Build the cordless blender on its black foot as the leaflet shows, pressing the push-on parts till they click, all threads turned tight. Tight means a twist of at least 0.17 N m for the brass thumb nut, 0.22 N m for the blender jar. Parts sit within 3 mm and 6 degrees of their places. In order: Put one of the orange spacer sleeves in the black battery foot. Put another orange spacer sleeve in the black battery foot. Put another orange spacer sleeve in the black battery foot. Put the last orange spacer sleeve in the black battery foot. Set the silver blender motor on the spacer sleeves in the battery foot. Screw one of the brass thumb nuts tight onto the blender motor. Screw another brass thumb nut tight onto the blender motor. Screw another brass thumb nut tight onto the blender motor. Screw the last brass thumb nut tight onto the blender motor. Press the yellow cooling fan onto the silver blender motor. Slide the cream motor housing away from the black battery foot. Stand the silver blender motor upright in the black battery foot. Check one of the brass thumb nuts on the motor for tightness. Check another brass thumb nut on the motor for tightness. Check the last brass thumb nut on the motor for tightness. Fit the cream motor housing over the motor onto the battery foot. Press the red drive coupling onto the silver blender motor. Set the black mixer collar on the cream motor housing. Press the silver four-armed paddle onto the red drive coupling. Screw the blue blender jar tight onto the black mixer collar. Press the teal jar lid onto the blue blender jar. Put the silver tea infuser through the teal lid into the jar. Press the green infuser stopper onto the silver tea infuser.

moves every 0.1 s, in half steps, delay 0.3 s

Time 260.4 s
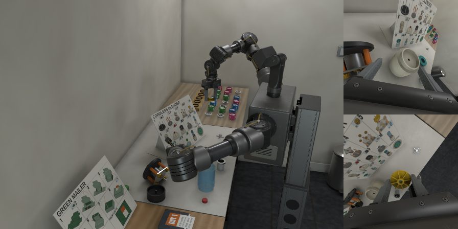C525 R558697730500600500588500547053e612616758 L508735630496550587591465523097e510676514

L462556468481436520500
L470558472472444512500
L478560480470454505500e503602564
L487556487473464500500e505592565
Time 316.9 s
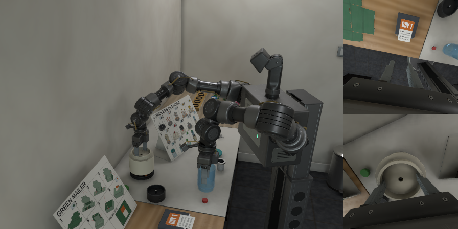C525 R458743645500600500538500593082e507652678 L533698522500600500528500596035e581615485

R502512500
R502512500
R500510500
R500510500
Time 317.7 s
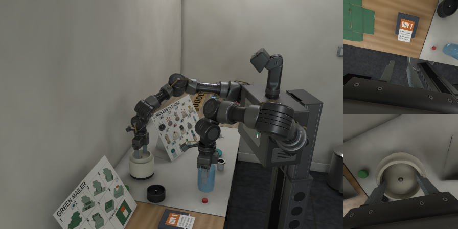C525 R458748645500600500538500593082e506655677 L533698523500600500528500596035e581615485

R500500500500500500500
hold
hold
hold
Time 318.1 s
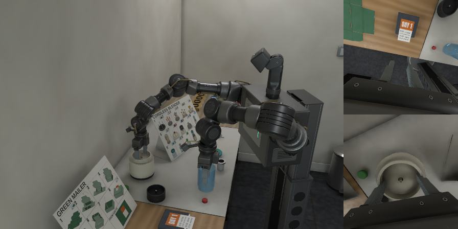C525 R458748645500600500538500593082e506655677 L534697523500600500528500596035e581615485

hold
hold
hold
R500504500
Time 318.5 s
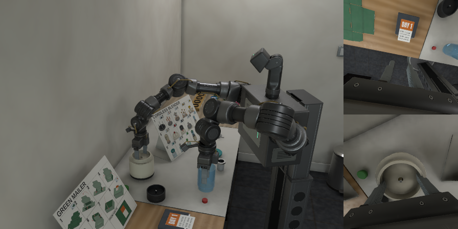C525 R458748645500600500538500593082e506655677 L533698522500600500528500596035e581615485

R500510500
R500514500
R500520500
R500524500
R500528500
R500534500
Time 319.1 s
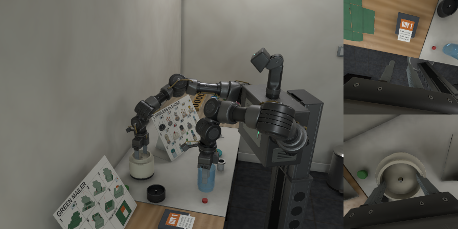C525 R458748645500600500538500593082e506656677 L534697522500600500528500596035e581615485

R500538498
R500542498
R500546498
R494506501
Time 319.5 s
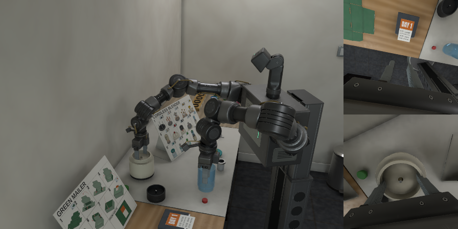C525 R458748645500600500538500593082e506656676 L534697523500600500528500596035e581615485

hold
L492502500
hold
R496506499
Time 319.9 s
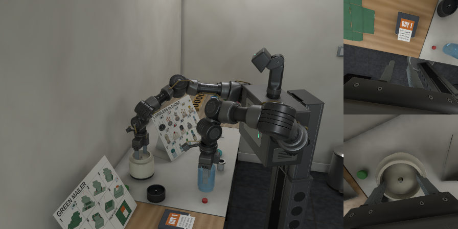C525 R458748645500600500538500593082e506656676 L534698523500600500528500596035e581615485

R494506499500500500500
R494504499
R494500499
R496494499
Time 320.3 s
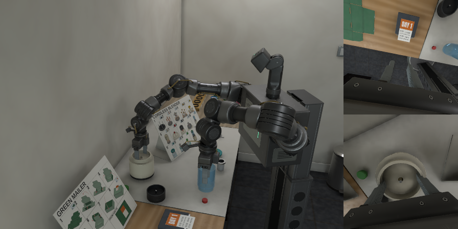C525 R458748645500600500538500593082e506656676 L534697523500600500528500596035e581615485

R496492499
hold
hold
hold
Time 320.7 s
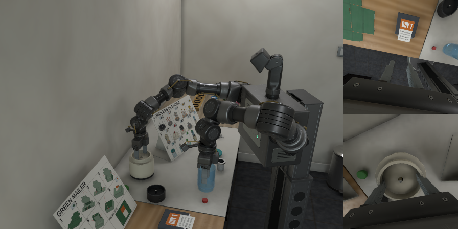C525 R458748645501600500537499593082e506656676 L533698523500600500528500596035e581615485

R498496500500500502478
R498498500
hold
hold
R500502500
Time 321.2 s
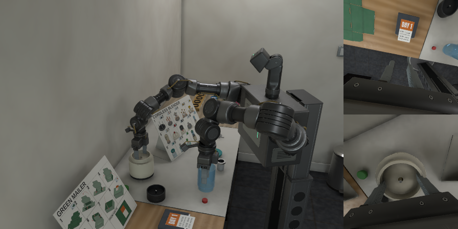C525 R457748645501600500537499593082e506656676 L533698523500600500528500596035e581615485

R500502500
hold
hold
hold
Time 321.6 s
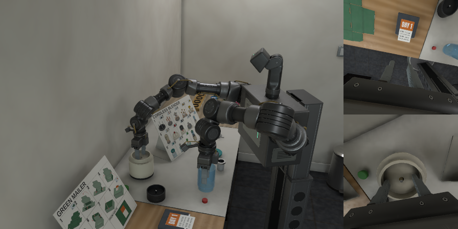C525 R457748645500600500537500593060e506656676 L533698522500600500528500596035e581615485

R500472500
R505446497500498500500
R527432482500486500500
R556444462500472500490
R582468441500460500500
R597492431500456500500
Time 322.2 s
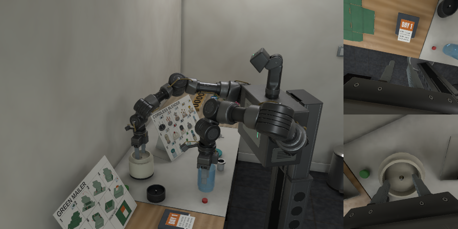C525 R457742644500600500537500593060e507650677 L533698522500600500528500596035e581615485

R604514426500454498500
R604524426500454498500e502492474
R604530426500454498500
R604534426500454500500
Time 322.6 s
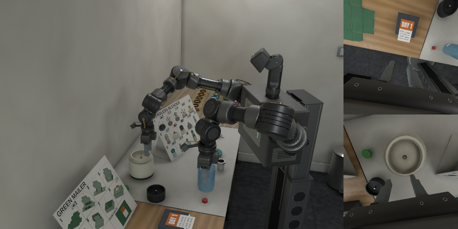C525 R471736635500600500515500599050e508645679 L534698523500600500528500596035e581615485

R603536428500454500500
R604538426498454500500
R604538426499454498500
R602538428500456498500
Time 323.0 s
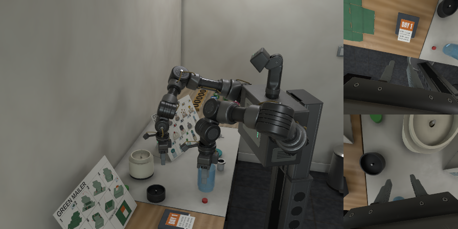C525 R490742621500600501485499599050e509644672 L533698522500600500528500596035e581615485

R602538428500456500500
R602538428500454500500e522520407
R601538430498454500500
R598540433500456500500
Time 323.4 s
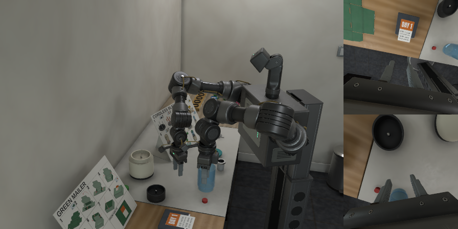C525 R510749607500600501456499590050e510648660 L533698523500600500528500596035e581615485

R589542439500462500500
R572544447500466500500
R548542464498478500500
R529540480e510542474
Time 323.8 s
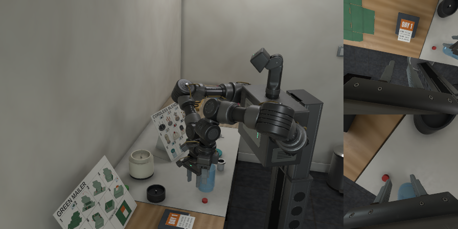C525 R529756594499600501431499573050e514653642 L533698522500600500528500596035e581615485

R512528493e499542496
R504516499e498532501
Re494516507
hold
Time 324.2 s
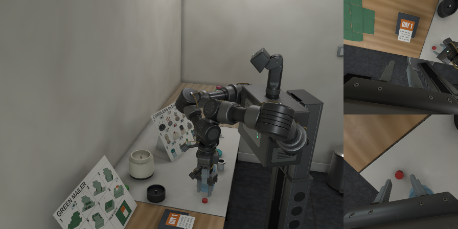C525 R540764586499600500420499560050e519660631 L533698522500600500528500596035e581615485

hold
hold
hold
R500518500e495526503
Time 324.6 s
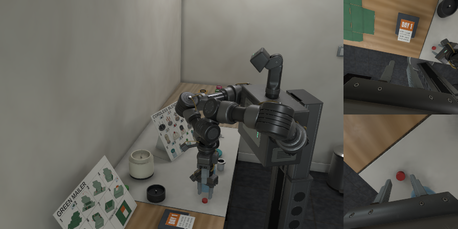C525 R541766585500600500420500561050e518664632 L533698523500600500528500596035e580614485

R502536500e497550503
R501544502e500552502
R500534500e502536500 Le500498500
R500520500500500500500
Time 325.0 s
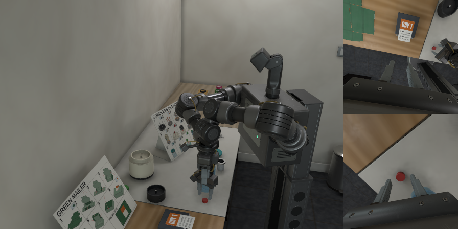C525 R541768585499600500420500561050e518665632 L533698522500600500528500596035e581615485

R502512500
hold
R500500502500500500460
R500500502500500500460
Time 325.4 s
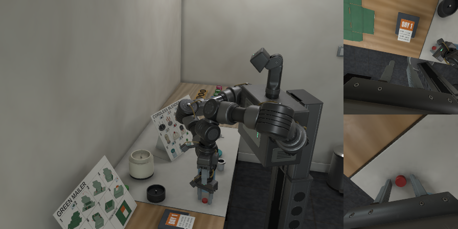C525 R541775585500600500421500561050e518674632 L533698522500600500528500596035e581615485

R500500502500500500460
R500500500500500500460
R500500500500500500469
hold
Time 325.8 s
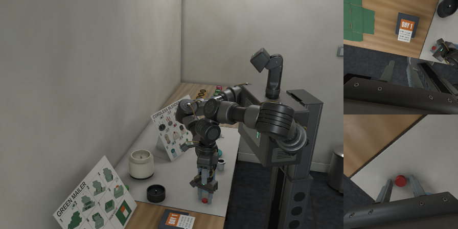C525 R541775586500600500420500561038e518674632 L533698522500600500528500596035e581615485

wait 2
R495474503
R487448511
R462432528
R437436547
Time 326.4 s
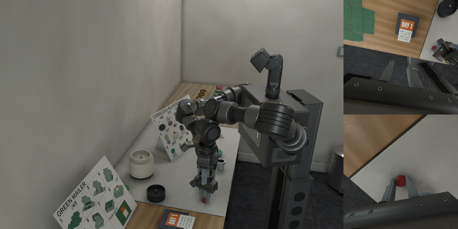C525 R541774586500600500420500561026e518674632 L533698522500600500528500596035e581615485

R416442560
R403446569
R398452572
R397452572
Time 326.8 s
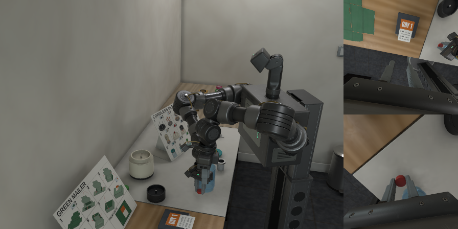C525 R533762591499600500420500561026e514665639 L534698522500600500528500596035e581615485

R398452572
R398452572e494452577
R398452572
R398452572
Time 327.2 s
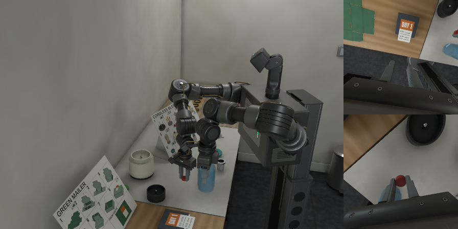C525 R513753605500600500420500561026e509656657 L533698522500600500528500596035e581615485

R398452574
R398456572
R396458574
R396462574
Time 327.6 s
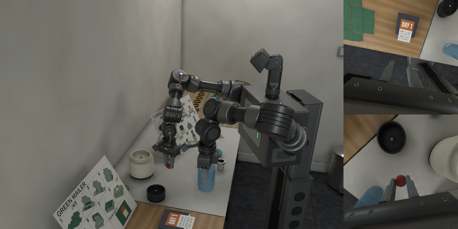C525 R494744619500600500420500561026e508648671 L533698522500600500528500596035e581615485

R398472572
R401484571
R413502562
R428518551
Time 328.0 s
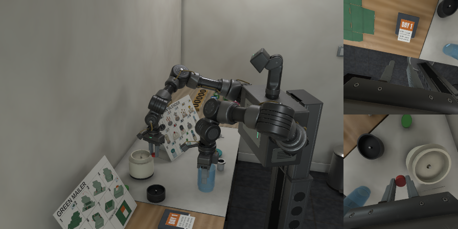C525 R474736633500600500420500561026e509644679 L533698523500600500528500596035e581615485

R456532531e490540489
R480534514
R497526503
R502514500
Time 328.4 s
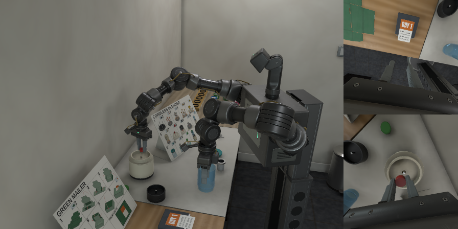C525 R458737644500600500420500561026e508646678 L533698523500600500528500596035e581615485

hold
R500502498
hold
hold
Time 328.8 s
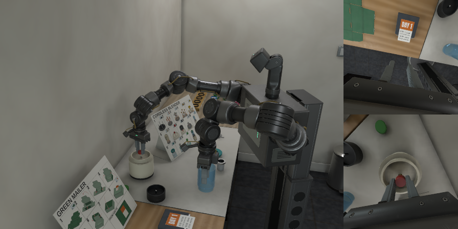C525 R457741645500600500420500561026e507651677 L533698523500600500528500596035e581615485

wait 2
R500504500
R500510500
R500514500
R500514500
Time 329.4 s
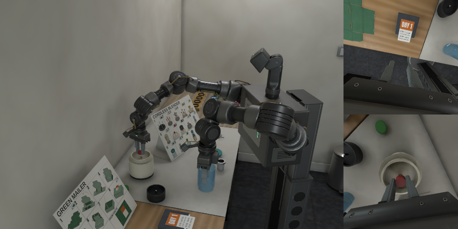C525 R457741645500600500420500561026e507651677 L533698523500600500528500596035e581615485

R500512500
R502512500
R502512500
R500512500
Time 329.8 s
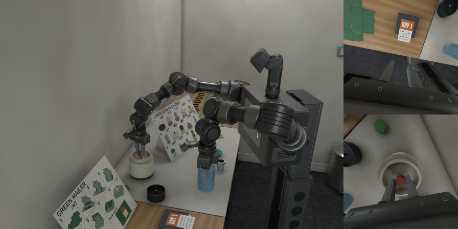C525 R457744645500600500420500561026e507653677 L533698522500600500528500596035e581615485

R498512500
R498516500
R498518500
R498502500
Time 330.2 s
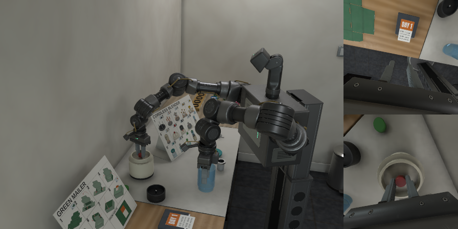C525 R457746645500600500420500561026e506654677 L534698522500600500528500596035e581615485

hold
hold
hold
hold
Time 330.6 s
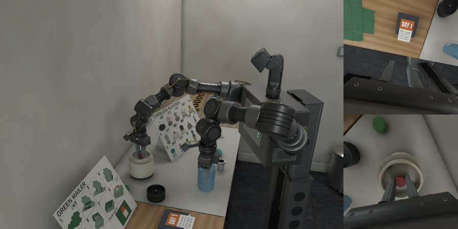C525 R457746645500600500421499561026e506655676 L534698523500600500528500596035e581615485

hold
hold
R498504500
R498510500
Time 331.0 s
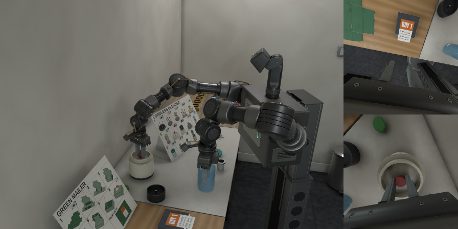C525 R457746645500600500420500561026e506655676 L533698523500600500528500596035e581615485

R498514500
R498520500
R498524500
R498528500
R498532500
R498536500
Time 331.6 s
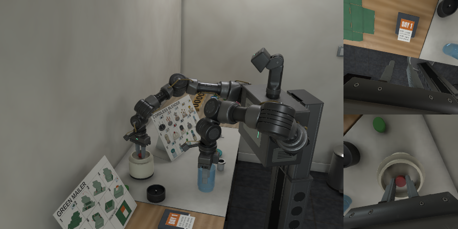C525 R457746645499600500421499561026e506655676 L534697523500600500528500596035e581615485

R498542500
R498546500
R498550500
R498546500
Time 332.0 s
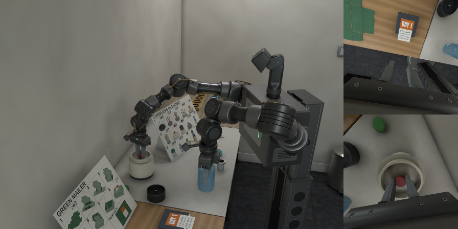C525 R457747645499600500421499561026e506656676 L534697522500600500528500596035e581615485

R496506501
hold
hold
hold
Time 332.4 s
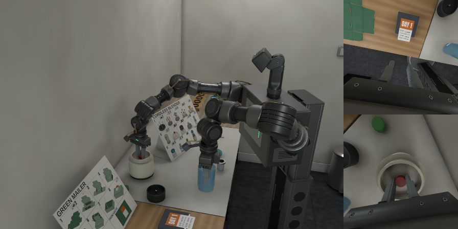C525 R457748645498600500421499561026e506657676 L535697522500600500528500596035e581615485

hold
L498502500
R498504500
R498496500
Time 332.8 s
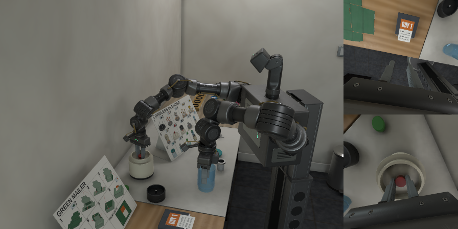C525 R457748645500600500421500561026e506656676 L534698522500600500528500596035e581615485

R498494500
R498492500
hold
hold
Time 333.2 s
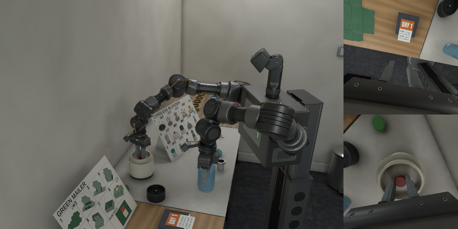C525 R457748645500600500420500561026e506656677 L534698522500600500528500596035e581615485

R500496500500500500520
R500500500
hold
hold
hold
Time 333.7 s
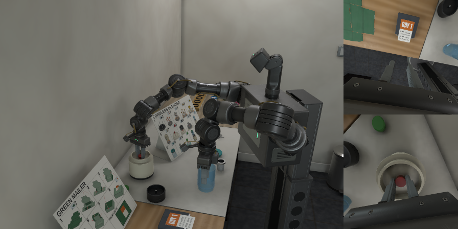C525 R457748645500600500420500561026e506656676 L533698522500600500528500596035e581615485

hold
hold
hold
hold
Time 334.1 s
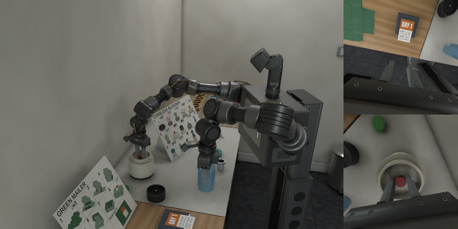C525 R457748645500600500420500561038e506656676 L533698522500600500528500596035e581615485

hold
R500472498
R504444493
R517428463
R534438428500500500540
R547460396500500500540
